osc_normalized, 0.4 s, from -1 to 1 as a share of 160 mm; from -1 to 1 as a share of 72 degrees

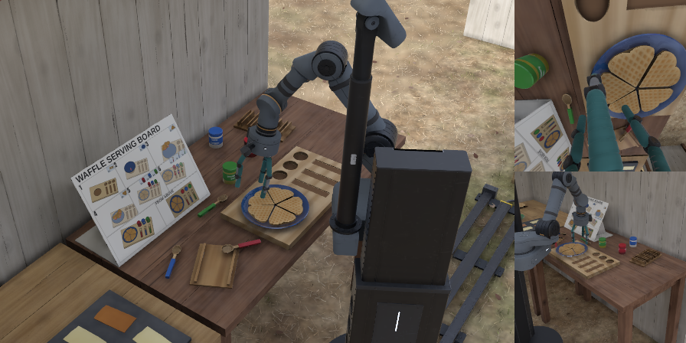R 228 442 79, -13 17 -98, 11 -98 -19, 90. Base. Camera -1511 322 1468, 79 5 -61, 7 -100 0

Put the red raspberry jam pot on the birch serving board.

[0.628, -0.005, 0.141, 0.164, 0.038, -0.077, -0.25, 0.000, 0.000, 0.000]
